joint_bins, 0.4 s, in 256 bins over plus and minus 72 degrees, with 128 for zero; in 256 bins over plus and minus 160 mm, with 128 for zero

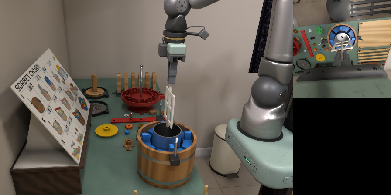R joints -24 -4 -20 116 -1 68 5, 403 14 362, 0 0 -100, 2 100 0, 9. Torso joints 534. Base. Camera 595 734 632, -14 -90 -41, -99 14 3

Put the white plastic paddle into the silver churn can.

128 129 128 129 128 126 130 0 128 128 128 128
